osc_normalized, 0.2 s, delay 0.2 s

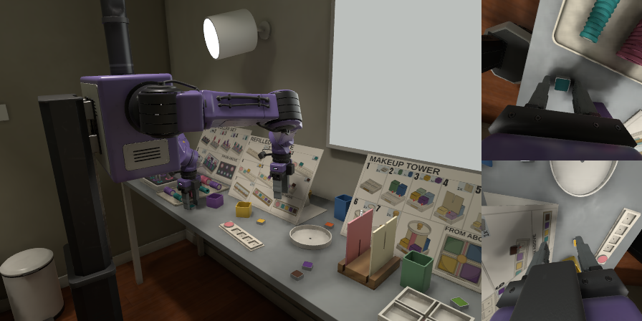R 550 -51 122, 0 0 -100, -89 -45 0, 54. L 321 274 21, 0 0 -100, 94 34 0, 44. Base. Camera -150 -916 570, 50 82 -28, 85 -53 -4

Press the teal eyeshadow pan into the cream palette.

[0.000, 0.000, 0.000, 0.000, 0.000, 0.000, -0.15, 0.002, 0.001, 0.005, 0.000, 0.000, 0.000, 0.64, 0.000, 0.000, 0.000]
